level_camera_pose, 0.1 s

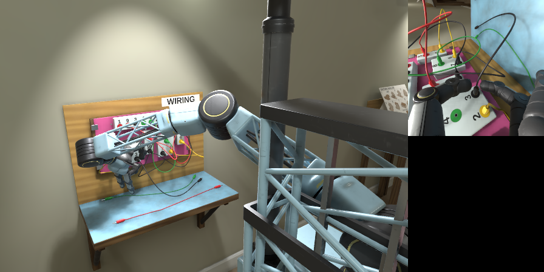R -273 438 1085, 41 45 79, -42 87 -27, 15, tips 0 -21 158, 30 124 157, 0 18 160, -30 125 157. Base. Camera 1342, 0 29 96, 100 1 0
R432610521541545579458587473015t500500500i500500500m500500500r500500500 B500500500

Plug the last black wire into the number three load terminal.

R432610521542545579458587473014t500501500m500499500
